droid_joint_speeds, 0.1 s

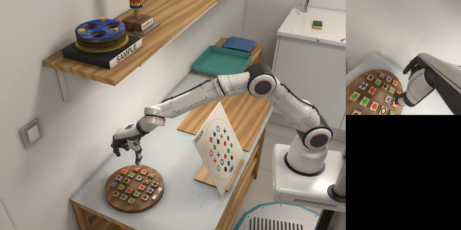R joints -15 39 77 -43 39 43, 819 150 921, 2 0 -100, 96 -27 2, 53, tips 21 16 176, 21 117 178, 9 62 106, -14 57 94, -30 55 85. Torso joints 485. Base. Camera 368 1173 1971, 18 -78 -60, -98 -22 -2

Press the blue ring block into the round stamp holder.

[0.07, -0.58, 0.85, -0.10, -0.31, 0.27, 0.61, 0.000, 0.000, 0.000, 0.000, 0.000, 0.000, 0.000, 0.000, 0.000, 0.000, 0.000, 0.000, 0.000, 0.000, 0.000, 0.000, 0.000, 0.000, 0.00]
